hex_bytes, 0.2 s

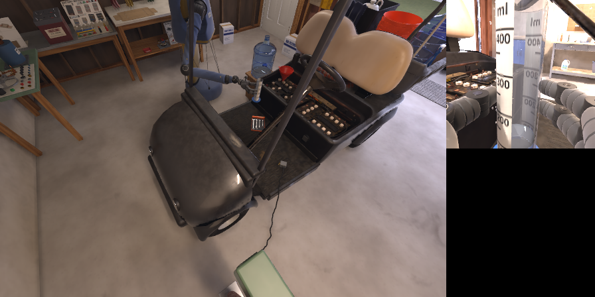R 328 1124 1514, 78 0 -62, -62 0 -78, 50, tips 0 -40 176, 15 33 178, -15 33 178. Base. Camera 1822, 0 81 59, 100 0 0

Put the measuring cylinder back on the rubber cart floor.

688A2E81272D8087FBC47800800800800800800800800800800800800
